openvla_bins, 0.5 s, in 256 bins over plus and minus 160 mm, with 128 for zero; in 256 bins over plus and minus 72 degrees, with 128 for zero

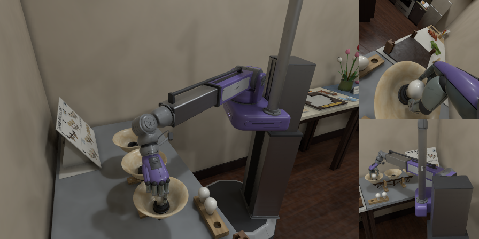R -60 242 722, -2 89 45, 41 42 -81, 31, tips 15 13 122, 15 82 123, 6 36 87, -8 31 78, -18 32 70. Base. Camera 726, 1 -90 -44

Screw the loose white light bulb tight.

128 128 128 128 114 121 83 128 129 128 128 128 128 128 128 128 128 128 128 128 128 128 128 128 128
